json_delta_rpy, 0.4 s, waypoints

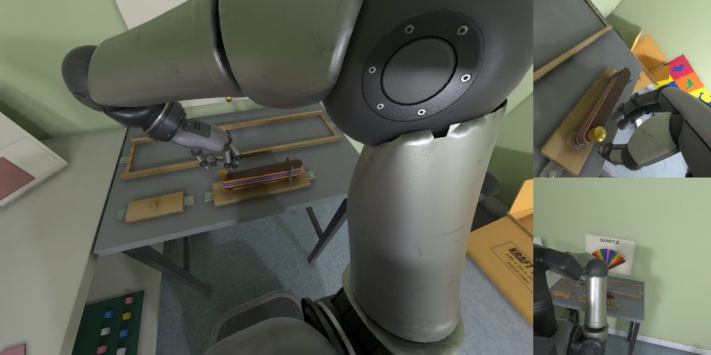R 391 -24 106, 0 0 -100, -19 -98 0, 26, tips 12 20 104, 20 58 105, 5 59 106, -9 34 55. Base. Camera 121 -26 389, 58 -21 -79, -34 -94 0

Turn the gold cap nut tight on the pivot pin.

{"arm": {"position": {"x": -11.2, "y": 20.3, "z": 73.3}, "rotation": {"roll": 0.1, "pitch": -0.3, "yaw": 33.7}, "thumb": {"thumb_x": 0.0, "thumb_y": -0.6, "thumb_z": 0.0}, "index": {"index_x": 0.0, "index_y": 0.1, "index_z": 0.0}, "middle": {"middle_x": 0.0, "middle_y": 0.1, "middle_z": 0.0}, "ring": {"ring_x": 0.0, "ring_y": 0.0, "ring_z": 0.1}}}
